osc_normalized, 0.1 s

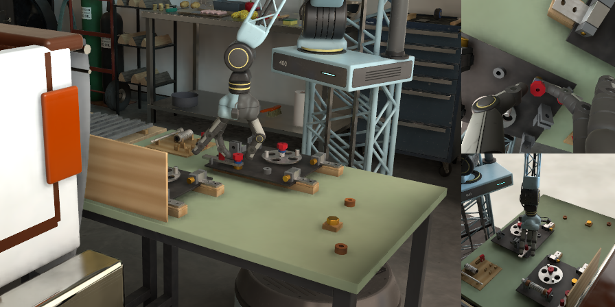R 505 131 73, 0 0 -100, 67 -75 -1, 39, tips 0 -32 176, 30 116 164, 0 30 178, -30 119 162. Base. Camera 1646 1548 674, -59 -75 -32, -79 61 2

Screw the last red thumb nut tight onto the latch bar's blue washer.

[0.000, 0.000, 0.000, 0.000, 0.000, 0.042, 0.48, 0.000, 0.000, 0.000, 0.000, 0.011, -0.008, 0.000, 0.000, 0.000, 0.000, 0.000, 0.000, 0.000, 0.000, 0.000]
